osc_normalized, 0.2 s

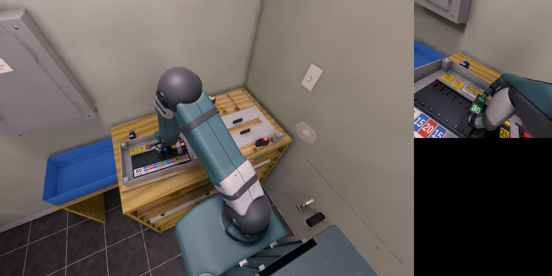R 565 178 115, 1 28 -96, 100 -8 -1, 26, tips 19 19 124, 14 75 125, 7 45 63. Base. Head -24 54. Camera 7 143 870, 54 -24 -81, -41 -91 0

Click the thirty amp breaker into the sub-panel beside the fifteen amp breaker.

[-0.001, -0.021, -0.055, -0.037, -0.014, 0.049, 0.77, 0.000, 0.000, 0.000, 0.000, 0.000, 0.000, 0.000, 0.000, 0.000, 0.000, 0.000, 0.000, 0.000, 0.000]
